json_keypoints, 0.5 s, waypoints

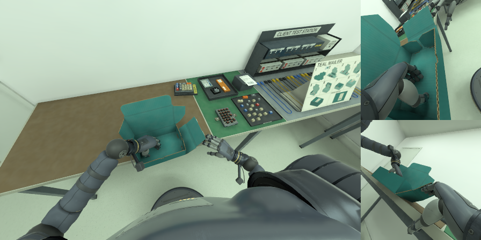R 333 -216 822, 59 66 -47, 30 36 88, 96, tips 15 -12 123, 20 104 125, 4 107 125, -13 107 122, -28 103 103. L 386 58 819, 1 0 -100, -52 86 -1, 41, tips 15 -18 124, 21 -75 125, 4 -73 124, -13 -75 121, -27 -78 109. Base. Head -15 54. Camera 117 -19 1426, 57 -15 -81, -26 -97 0
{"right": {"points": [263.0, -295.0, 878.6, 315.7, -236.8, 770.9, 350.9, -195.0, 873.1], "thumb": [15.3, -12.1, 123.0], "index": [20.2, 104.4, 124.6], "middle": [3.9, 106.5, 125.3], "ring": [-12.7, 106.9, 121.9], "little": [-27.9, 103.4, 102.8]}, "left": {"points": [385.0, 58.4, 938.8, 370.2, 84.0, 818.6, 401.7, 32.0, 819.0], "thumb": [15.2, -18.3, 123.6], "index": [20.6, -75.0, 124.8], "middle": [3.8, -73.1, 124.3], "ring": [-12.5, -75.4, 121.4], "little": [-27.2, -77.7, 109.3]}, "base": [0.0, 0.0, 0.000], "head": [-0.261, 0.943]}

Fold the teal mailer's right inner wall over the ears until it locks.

{"right": {"points": [335.2, -256.9, 948.0, 343.3, -222.4, 819.6, 360.7, -137.1, 895.7], "thumb": [15.3, -12.1, 123.3], "index": [22.2, 107.5, 123.5], "middle": [3.6, 106.6, 125.2], "little": [-28.2, 104.4, 102.6]}, "left": {"points": [384.6, 59.4, 925.1, 373.0, 78.8, 805.1, 396.4, 39.7, 805.2], "thumb": [15.2, -26.0, 123.6], "index": [21.2, -71.4, 124.7], "middle": [3.8, -72.5, 124.7], "ring": [-12.5, -76.2, 121.3], "little": [-27.7, -77.4, 109.2]}}
